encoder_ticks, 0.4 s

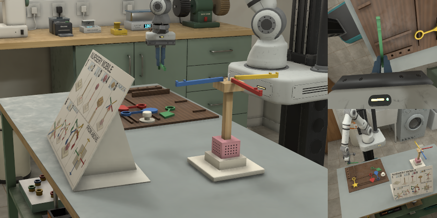R joints 48 25 126 -1 29 -120, 337 -314 930, 0 -1 -100, 95 -31 0, 7. Torso joints 539. Base. Camera 1359 1547 1338, -47 -84 -27, -87 49 1
2599,2330,3477,2042,2383,685,7,539,0,0,2048

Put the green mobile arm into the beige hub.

2511,2241,3516,2046,2441,975,0,538,0,0,2048
